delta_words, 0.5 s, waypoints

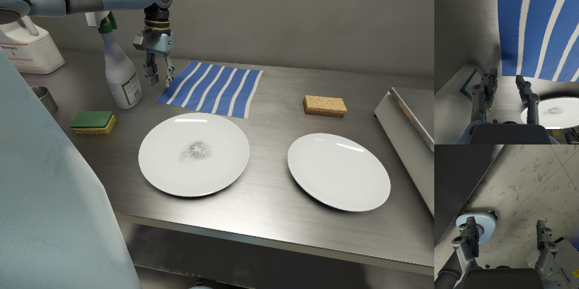R 573 400 -170, 0 100 0, 58 0 -81, 104. L -175 335 574, -11 98 -14, 95 6 -30, 38. Camera 1289, 0 73 68, 100 0 0

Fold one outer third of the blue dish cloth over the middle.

R away 1 L right 3 down 47 near 1 tipaway 0
